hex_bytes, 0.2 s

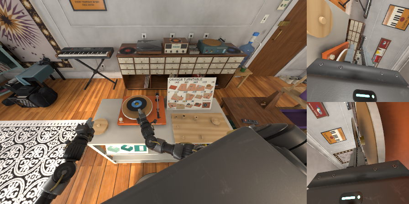R -111 667 489, -36 10 93, 4 99 -10, 1. L -405 584 343, -13 25 96, -4 -97 25, 22. Base. Head -24 49. Camera 790, 0 75 66, 100 0 0

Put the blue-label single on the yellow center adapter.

80384F808800800800FF9800800800800800800CCD800800800800800
